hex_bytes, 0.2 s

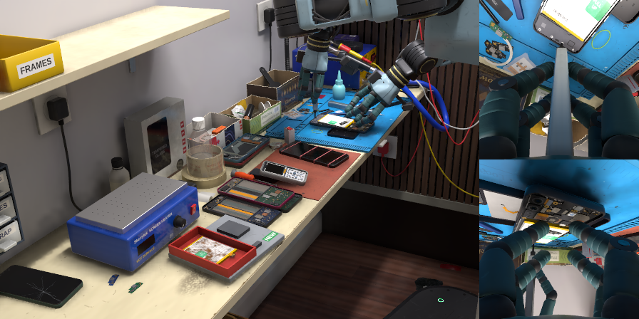R 274 601 1542, -71 70 6, -7 2 -100, 20, tips 18 -18 132, 19 18 132, -19 18 131, -19 -18 131. L 155 561 1604, -19 98 3, -1 3 -100, 7, tips 18 13 131, 19 -10 131, -19 -4 129, -19 6 130. Base. Camera 645, -2 42 91, 100 5 0

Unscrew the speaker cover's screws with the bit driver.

800800800800800800C57800800800800800800800800800800800800804800841800800800FFF800800800800800800800800800800800800800800800
